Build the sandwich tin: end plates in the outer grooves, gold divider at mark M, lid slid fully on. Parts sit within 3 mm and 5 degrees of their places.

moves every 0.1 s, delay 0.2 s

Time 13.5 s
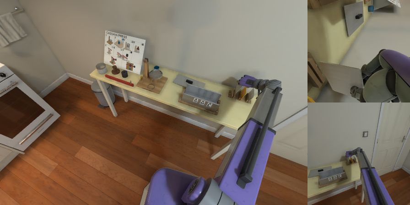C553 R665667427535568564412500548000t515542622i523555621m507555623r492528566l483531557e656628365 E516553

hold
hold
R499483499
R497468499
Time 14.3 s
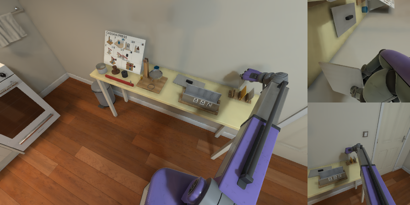C553 R662653427535568564412500548000t515542622i523555621m507555623r492528565l483531557e655617364 E516553

R442496498498500500500t502514494m499491496
R441499497
R441499497498499500500
R441499497
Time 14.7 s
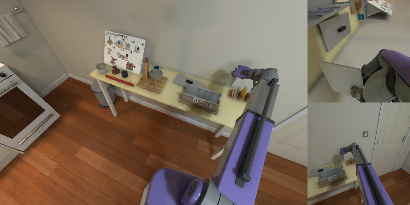C553 R642648426535569563412501547000t515542622i523555621m507555622r492528565l483531557e638611363 E516553

R441498497499499500500
R442499497499499500500
R442499497498499501500
R443499497
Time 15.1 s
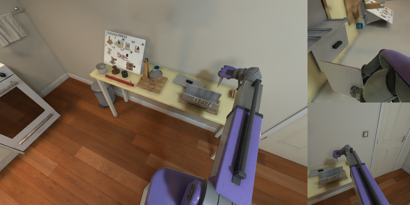C553 R619648425535570562412502547000t516541622i523555621m507554623r492528565l483531557e617610362 E516553

R442499497498499500500
R441498497
R442498497498499500500
R443498497
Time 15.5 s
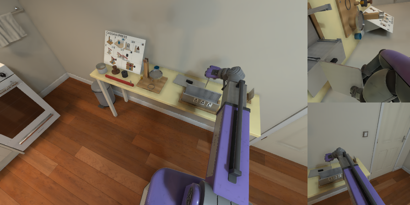C553 R596650419534572561411504546000t516541622i523555621m507554623r492528565l483531557e598612355 E516553

R443499497499499501500
R445500498499499501500
R457506498
R473512498
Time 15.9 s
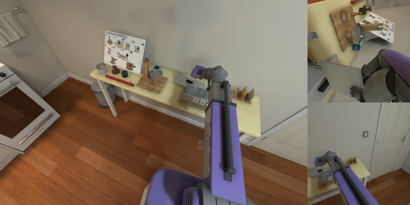C553 R573650418533573559411504545000t516541622i523555621m507554623r492528565l483531557e579611354 E516553

R488511498
R496505499
hold
hold
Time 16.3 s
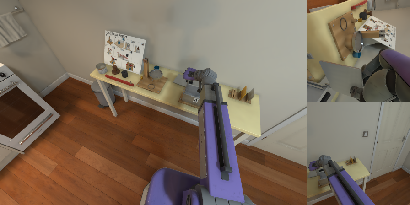C553 R564654418533574559411504545000t516541622i523555621m507554623r492528565l483531557e569614353 E516553

Ri499495498
hold
hold
R502499499
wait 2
Rt501514494m498491495
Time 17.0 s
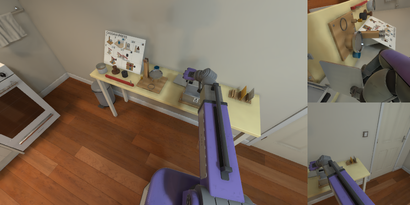C553 R564654418533574559411504545000t516541622i523555621m507554623r492528565l483531557e569614353 E516553

hold
hold
R501501497498499499500
R501503496497498499500m500492496
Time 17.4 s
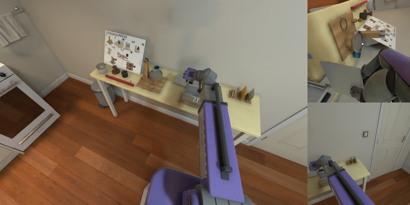C553 R564654418533574559411504545000t515541622i523555621m506554622r492528565l483531557e569614353 E516553

R501506496
R501509498
R501510498
R501510499
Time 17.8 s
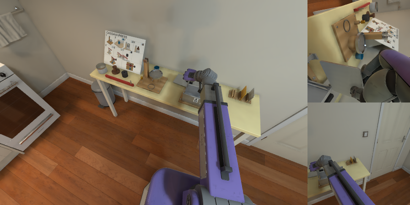C553 R564656417532575558410506543000t515541622i523555621m507554622r492528565l483531557e569614354 E516553

R501508500
R501505502
R501505500502499499500
R500507498503499499500
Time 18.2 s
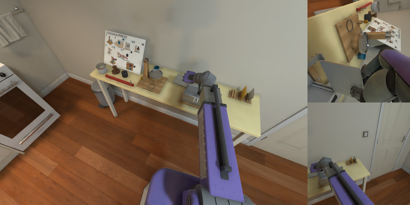C553 R564660417532575558410506543000t515541622i523555621m507554622r492528565l483531557e570618354 E516553

R500505497503500499500
R500502498
hold
hold
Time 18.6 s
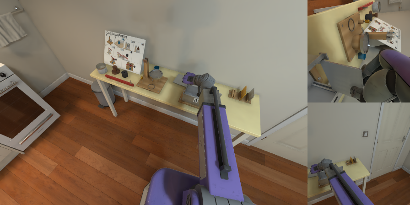C553 R564663417533573560410506543000t515541622i523555621m507554622r492528565l483531557e569621353 E516553

hold
R499503497503499498500
R498509496505499497500
R499518496505499497500
R500525497
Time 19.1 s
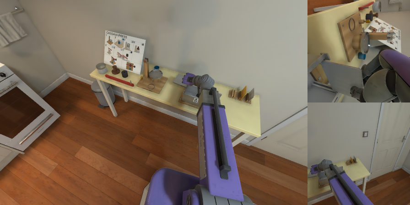C553 R564664417534571562410506542000t515541622i523555621m507554622r492528565l483531557e569622352 E516553

R501530498
R501530499
R501526499
R500520499t501510496i500496499m499493497
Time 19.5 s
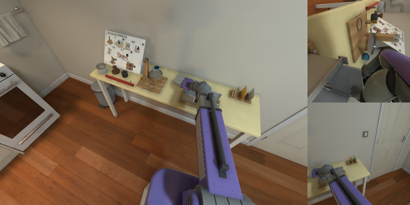C553 R563674416535568565409507542000t515541622i523555621m507554622r492528565l483531557e568630350 E516553

R500513499t500503499i500499500m500498499r500500499
R500507499t500499500i500501500m500501500r499500500
Rr499500500
R501500499i500501500r500500499
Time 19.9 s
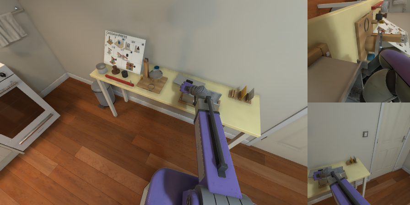C553 R563681416535568565409507542000t515540622i524555621m507555623r492528565l483531557e568638350 E516553

Rt500500499m500501500r500500499
Rt500497500i500503501m500503500
Rt500492500i500506501m500507500r500500503l500500503
Rt500492500i500507501m500507500r500501506l499500505
Rt500495500l499501510
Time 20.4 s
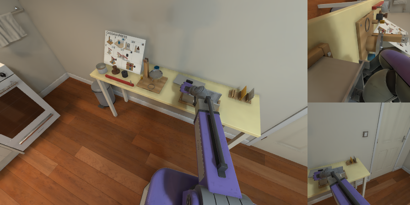C553 R563682416535568564409507542005t515538622i524558622m507558623r492528565l483531557e568638350 E516553

Rr499503506l500501506
Rr499501505l500501504
Rl500501502
Rm499500500r500501503l500501502
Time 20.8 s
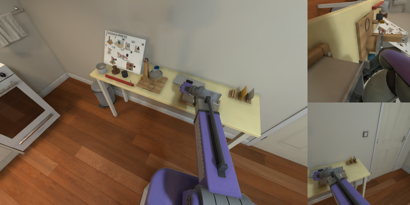C553 R563682416535568564409507542018t515531622i524564623m507564623r492530573l482532565e568638350 E516553

R501490499r500501503l500501502
R501474499l500500504
R509461499t500501500i500499500m500499500
R522457498
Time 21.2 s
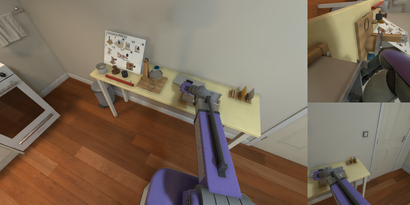C553 R564680416535568564409507542018t515531622i524564623m506564623r491531577l482533568e568637350 E516553

R539465497
R552480497501501501500
R559493497
R562498496501501500500
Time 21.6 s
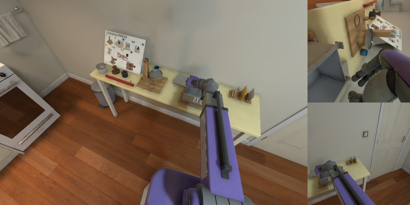C553 R571667416535568564409507542016t515532622i524563623m506563623r491531579l482532570e574626350 E516553

R563499496501501500500
R562499496
R562500496501502500500
R562500496501502500500
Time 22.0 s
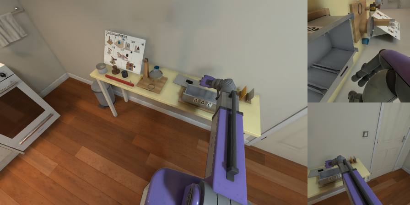C553 R597665414535568565410505543016t515532622i524563623m506563623r491531579l482532570e593625349 E516553

R562500496501501500500
R562499496501501500500
R562499496501501500500
R561499496501501500500
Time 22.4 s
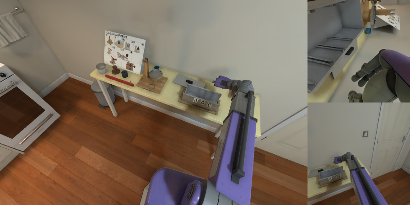C553 R621665413535567565410504544016t515532622i524563623m506563623r491531579l482532570e614626349 E516553

R561499496501501501500
R561499496501502501500
R561499496
R561499496501501500500
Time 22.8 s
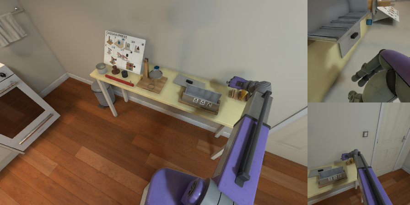C553 R645663418535567566411502545016t515532622i524563623m506563623r491531579l482532570e635624355 E516553

R561499496502501500500
R560499496
R559503496501501500500
R558509496501501500500
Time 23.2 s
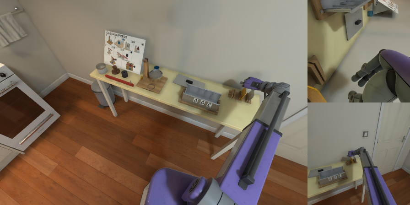C553 R669663416535566567411501546016t515532622i524563623m506563623r491531579l482532570e656625355 E516553

R546517497
R526524498
R510523499
R501514499
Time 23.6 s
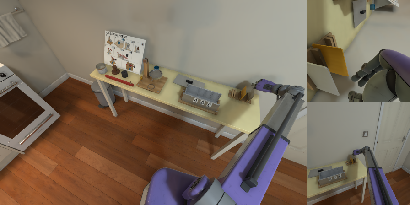C553 R689667415535565567412500547016t515532622i524563623m506563623r491531579l482532570e676628355 E516553

hold
hold
hold
hold
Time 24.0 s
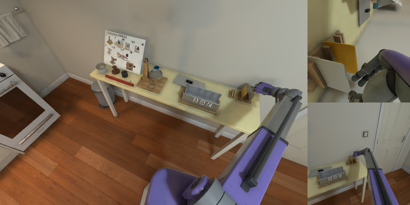C553 R690673415536565567412500547016t515532622i524563623m506563623r491531579l482532570e679634355 E516553

hold
hold
R498498500
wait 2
R500499499
hold
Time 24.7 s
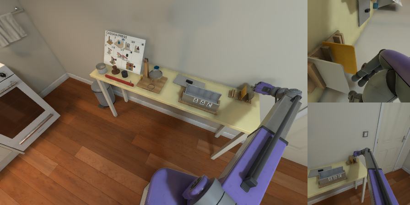C553 R690672415536565567412500547016t515532622i524563623m506563623r491531579l482532570e678634355 E516553

R500500499
R499507499
R499515498500501500500t500502500i500497499m500499500
R499520498t500505500i500494499m500496500
R499519498t500505500i500496499m500496500
R500512499t500505500i500499500m500496500
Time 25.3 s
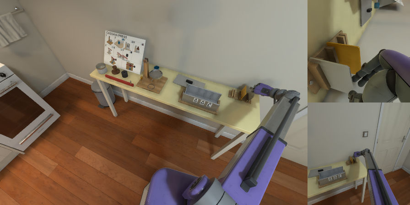C553 R690676415536565567412500548014t515533622i524561622m506562623r491531579l482532570e678636355 E516553

Rt500504500i500498500m500496500
Rt500504500i500496499m500496500
Rt500504500i500495499m500501500
Rt500505500i499500500m500501500
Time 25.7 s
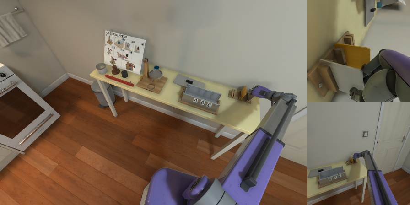C553 R690681415536565567412500548004t515539622i524558622m506557623r491531579l482532570e678641354 E516553

Rt500504498i499498500m500497499r500500499
Rt501509496i499495499m500493498r500499496l501500497
Rt502513493i499491497m499491496l502499496
Rr500499496
Rt501513494r500499496l502499496
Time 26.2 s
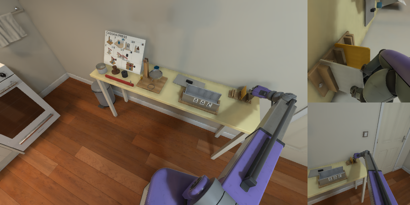C553 R690681415536565567412500548000t515542622i524557622m506557623r491531578l482532569e678641355 E516553

Rr500499496l501499496
R500493499m500493497r500499496l501499496
R500484499r500499496l501499496
R500473499r500499496
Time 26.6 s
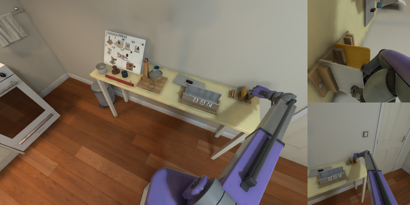C553 R690681415536565567412500548000t515542621i524556621m506556622r492530573l483531564e678641354 E516553

R499466499r500499496l500500498
R499464499r500499496
R499469499
R499478499r500500496l500501499
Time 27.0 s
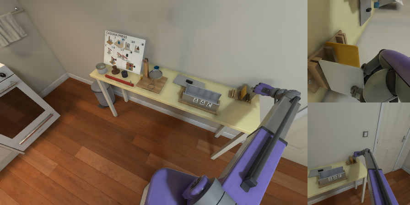C553 R690674415537565567412500548000t515542621i524555621m506556622r492529569l484530560e678634354 E516553

R499488500
hold
hold
hold
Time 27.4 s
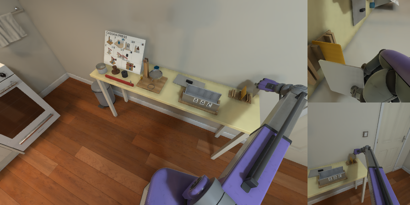C553 R690664415537565566412500548000t515542621i524555621m506556623r492528566l483530557e678626354 E516553

R499483498r500501498l501500500
R495467497
R480461494
R463467490500499500500
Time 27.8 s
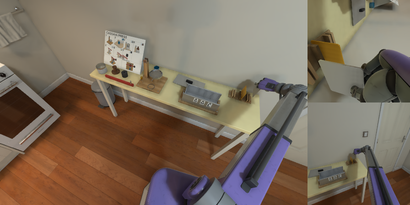C553 R690663415536565567412500548000t515542621i524555621m506556623r492528565l483531557e678625354 E516553

R449480487499499501500
R444490485498498501500
R442498485
R441499484499498501500
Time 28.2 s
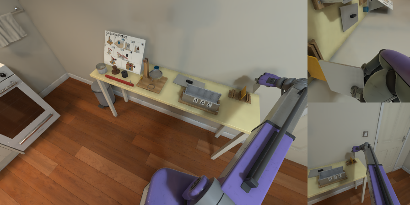C553 R678650412536566566412500547000t515542621i524555621m506556623r492529565l483531557e667614351 E516553

R440499484499498501500
R441499484498498502500
R441499485
R442498485498499501500
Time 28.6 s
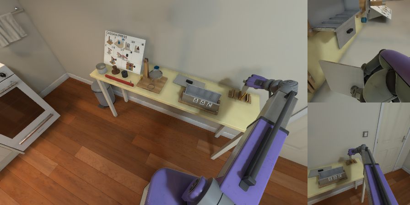C553 R655650406534567566411500546000t515542621i524555621m506556623r492529565l483531557e647613345 E516553

R441498485498498501500
R444500485498498501500
R456507488
R471513492499499501500
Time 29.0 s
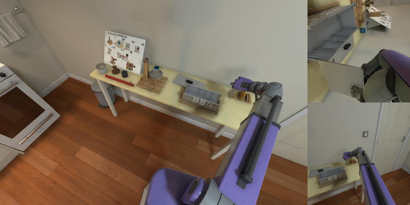C553 R636650401533569565410500545000t515542621i524555621m506556623r492529565l483531557e626612339 E516553

R487511496
R496505498
hold
R500499499
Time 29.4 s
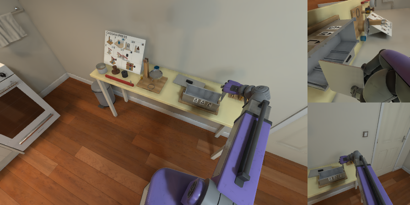C553 R620653397531570564410500543000t515542621i524555621m506556623r492529565l483531557e615615335 E516553

hold
R500501499
R501505499
R501508499
R500510499
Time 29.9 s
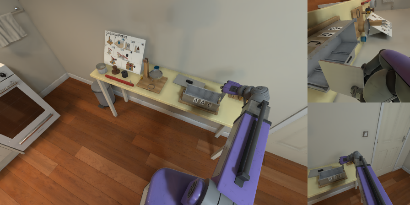C553 R619654397530571564410500543000t515542621i524555621m506556623r492529565l483531557e615615335 E516553

R500509500
R501506502
R501505501501500500500
R500507499502500499500
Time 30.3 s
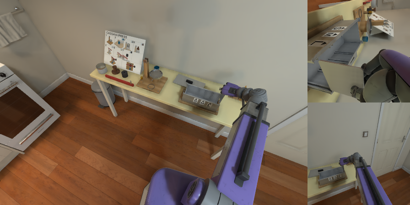C553 R620658397530571564410500543000t515542621i524555621m506556623r492529565l483531557e615618335 E516553

R499507497503500499500
hold
hold
hold
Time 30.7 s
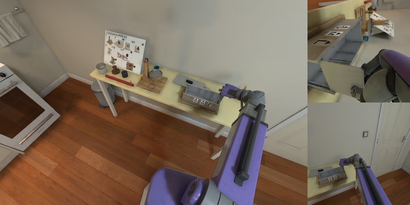C553 R619660397531569566410500543000t515542621i524555621m506556623r492529565l483531557e615621335 E516553

Rt502512495i498492498m500492497r500500498
hold
R500500499
hold
R501500500
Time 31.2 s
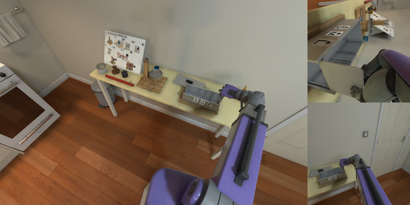C553 R619661397531568566410499543000t515542622i524555621m507555623r492529564l483531557e615622335 E516553

hold
hold
R500499499
R499500498501500500500
